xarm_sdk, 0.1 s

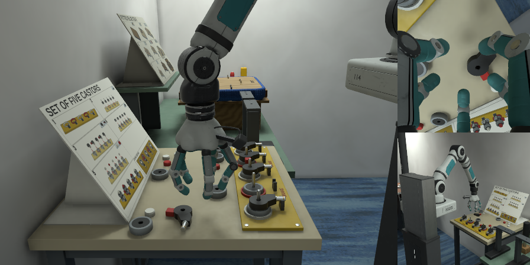R 583 70 82, 0 0 -100, 97 -24 0, 66, tips 0 -41 146, 39 -12 147, 24 33 146, -24 33 146, -39 -12 146. Base. Camera 662 682 399, -12 -94 -31, -99 13 -4
arm.set_servo_cartesian([582.6, 69.7, 82.3, 179.9, 0.2, 76.1])
arm.set_gripper_position(354)
arm.move_thumb(0.0, -40.6, 146.3)
arm.move_index(39.1, -12.4, 146.6)
arm.move_middle(24.3, 33.1, 146.2)
arm.move_ring(-24.4, 33.1, 146.2)
arm.move_little(-39.3, -12.5, 146.4)
base.move(0.0, 0.0, 0.0)

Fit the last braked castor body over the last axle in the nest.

arm.set_servo_cartesian([617.5, 65.1, 80.0, 179.5, 0.0, 61.6])
arm.move_thumb(0.0, -40.7, 146.3)
arm.move_index(39.0, -12.3, 146.5)
arm.move_middle(23.8, 32.5, 146.1)
arm.move_ring(-24.5, 33.2, 146.2)
arm.move_little(-39.1, -12.3, 146.3)
base.move(-0.1, 0.0, 0.0)
